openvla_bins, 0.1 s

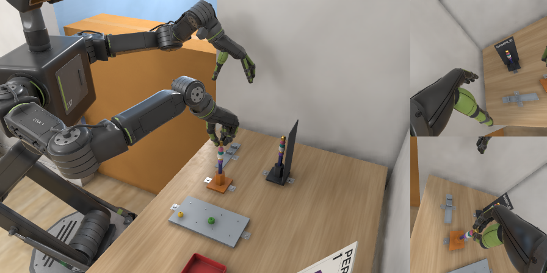R 45 13 1004, 2 83 56, 86 -30 41, 5, tips 15 36 124, 23 56 125, 5 56 125, -10 43 56, -22 42 51. L 89 -190 1126, 1 83 56, -99 -7 12, 96, tips 15 12 123, 21 -106 124, 4 -106 125, -13 -107 122, -28 -104 102. Base. Camera 1515, -1 -83 -56

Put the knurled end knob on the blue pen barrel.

128 130 129 128 128 128 0 128 128 128 128 128 128 128 128 128 128 128 128 128 128 128 128 128 128 128 128 128 255 128 128 128 128 128 128 128 128 128 128 128 128 128 128 128 128 128 128
